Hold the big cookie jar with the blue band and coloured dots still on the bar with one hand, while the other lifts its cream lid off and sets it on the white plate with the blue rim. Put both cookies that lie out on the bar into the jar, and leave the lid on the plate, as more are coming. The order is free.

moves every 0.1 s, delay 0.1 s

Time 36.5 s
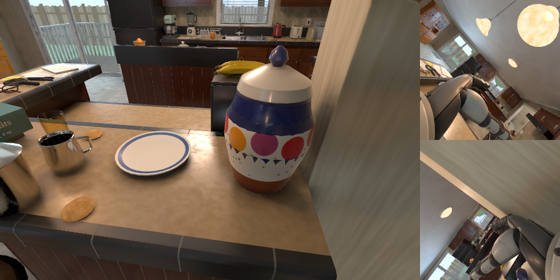C533 R529484328438485577578499562081t513490603i518589604m503590605r489590602l476588586e610518269 L398467311582486555557514419081t513510603i518411604m503411605r489410602l476412586e376557275

hold
R500497499e499502502 L500497499
R500489498e496503506 L500490498e499491496
R500481498e494500507 L500482497e499483494
R499476499e493495506 L499476498e498477494
R500475501e493492506 L500474501e498476494
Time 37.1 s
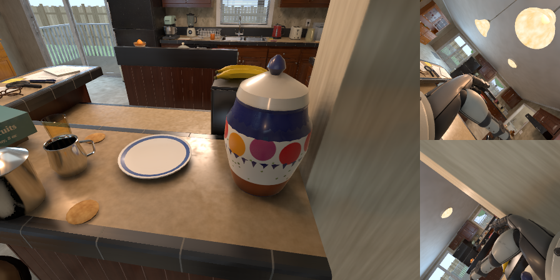C533 R529483329438485577578499563081t513490603i518589604m503590605r489590602l476588586e608523273 L399467312582486555557514419081t513510603i518411604m503411605r489410602l476412586e376557276

R500478502e494491505 L500477503e499478495
R501479503e495489504 L500479503e500479497
R500481502e496490505 L500480502e500481499
R500485501e496493506 L500484501e501484500
R500492500e497498506 L500492501e502491501
